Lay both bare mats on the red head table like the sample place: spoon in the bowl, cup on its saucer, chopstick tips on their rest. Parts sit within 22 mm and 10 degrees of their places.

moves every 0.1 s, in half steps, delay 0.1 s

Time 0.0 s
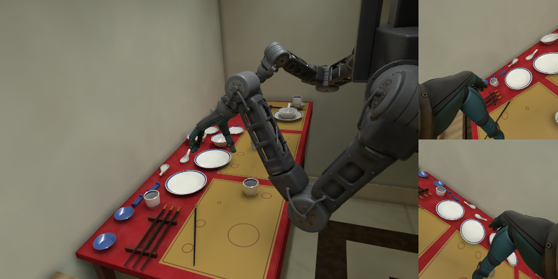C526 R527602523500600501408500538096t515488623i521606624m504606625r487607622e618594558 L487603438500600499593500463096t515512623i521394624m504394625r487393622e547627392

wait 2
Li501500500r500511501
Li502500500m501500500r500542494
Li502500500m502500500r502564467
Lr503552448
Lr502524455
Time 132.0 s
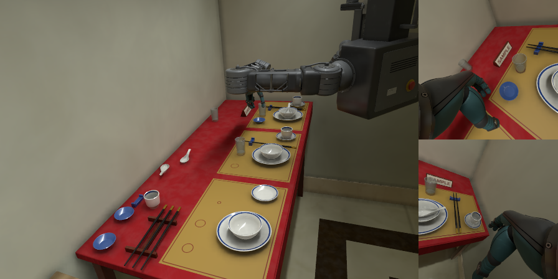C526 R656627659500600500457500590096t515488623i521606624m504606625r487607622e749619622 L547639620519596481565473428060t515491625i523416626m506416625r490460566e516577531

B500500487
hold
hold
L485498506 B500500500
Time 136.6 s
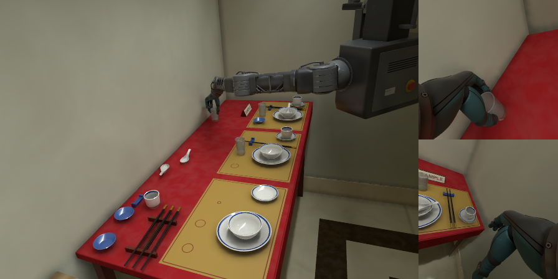C526 R664627658500600500463500593096t515488623i521606624m504606625r487607622e753619617 L486657661501600501562500422042t515484625i524429626m506428625r490460566e525589556

L500466500t501486498i500503499m500504498r500500497
L498446501i499505499m500505498e493468491
L499438498t501488498i499507499m500507498r500500497e491466492
L501448481r500500497
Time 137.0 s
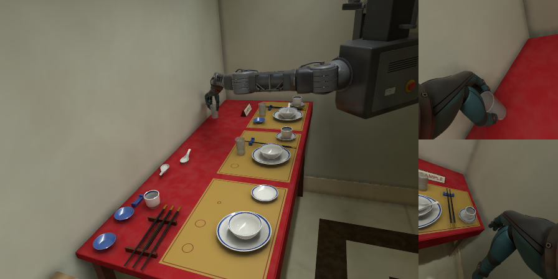C526 R664627658500600500463500593096t515488623i521606624m504606625r487607622e753619617 L486649661501600501562500422039t515481624i524427625m506427625r490460563e524587555

L503468460500504500500
L501484425500506500500r500500497
L501484402500508500500
L502486385499510498500r500499497
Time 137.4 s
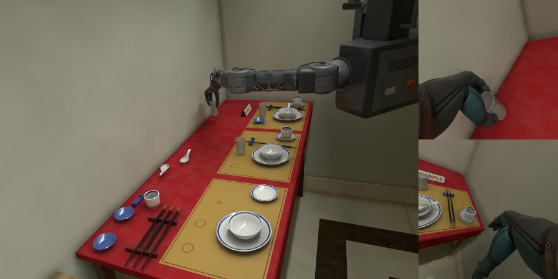C526 R664627658500600500463500593096t515488623i521606624m504606625r487607622e753619617 L486643651500600501560500420039t515482624i524428625m506428625r490460560e519582545

L504488382499512498500
L505492380499510498500
L505496380498510501500r500499498
L503500380498510499500
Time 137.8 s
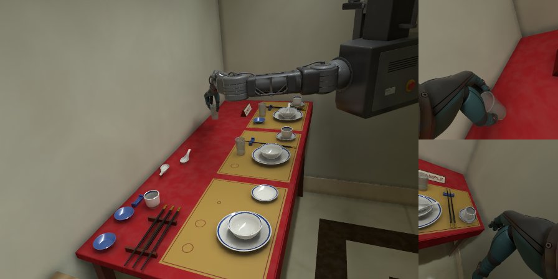C526 R664627658500600500463500593096t515488623i521606624m504606625r487607622e753619617 L487641627501600501555501416039t515482624i524428625m506428625r490459557e513581521

L503500380499512498500
L503504380499512498500
L503506380500510500500
L503510380499510498500e535500390
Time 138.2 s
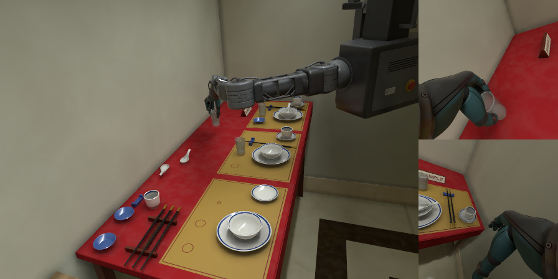C526 R664627658500600500463500593096t515488623i521606624m504606625r487607622e753619617 L488641603500600501548500412039t515482624i524428625m506428625r490458556e515581497

Re496506501 L504510384499510498500e543504396
L503512395498510499500e543504409
L504508412500508500500e541502426
L502510435500506500500
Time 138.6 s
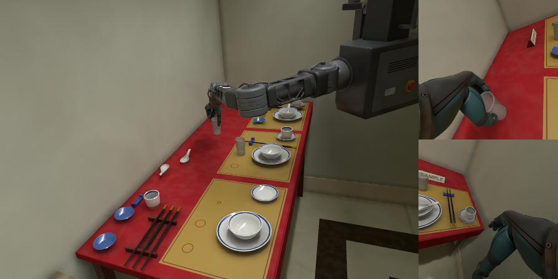C526 R664627658500600500463500593096t515488623i521606624m504606625r487607622e753619617 L489642583501600501543500410039t515482624i524428625m506428625r490458556e523581476

L501504460
L499500484
hold
L500500500
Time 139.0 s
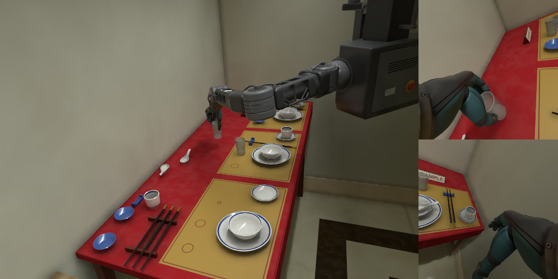C526 R664627658500600500463500593096t515488623i521606624m504606625r487607622e753620617 L489644574500600501540501409039t515482624i524428625m506428625r490458556e527581468

hold
hold
B498501503
B493506513
B485515529
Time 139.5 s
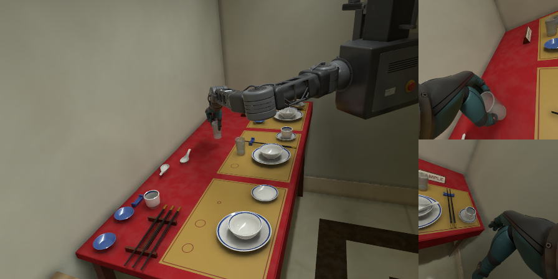C526 R663627658501600500462500593096t515488623i521606624m504606625r487607622e752620617 L489644573501600501541500409039t515482624i524428625m506428625r490458556e528581467

B477523545
B470531558
B467537568
B465543575
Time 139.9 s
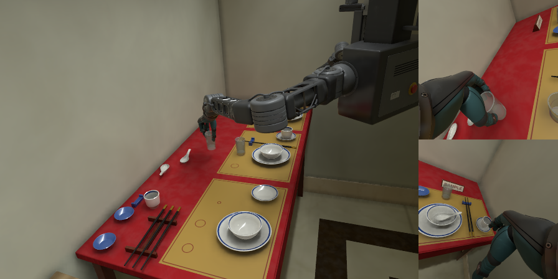C526 R641627645501600500451500587096t515488623i521606624m504606625r487607622e738620617 L479644538500600501552500415039t515482624i524428625m506428625r490458556e531581443

B465547579
B467549579
B472548575
B477545568
